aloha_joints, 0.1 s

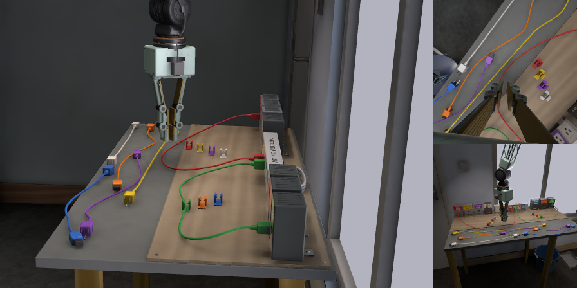R joints -48 49 110 -1 22 107, 523 535 884, 0 -1 -100, 85 52 0, 12. Torso joints 222. Base. Camera 730 -1161 1330, -4 96 -27, 100 5 3
[-0.829, 0.851, 1.921, -0.020, 0.376, 1.870, 0.07, 0.222, 0.000, 0.000, 0.000]

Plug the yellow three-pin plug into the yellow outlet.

[-0.852, 0.857, 1.898, 0.001, 0.385, 2.047, 0.07, 0.222, 0.000, 0.000, 0.000]
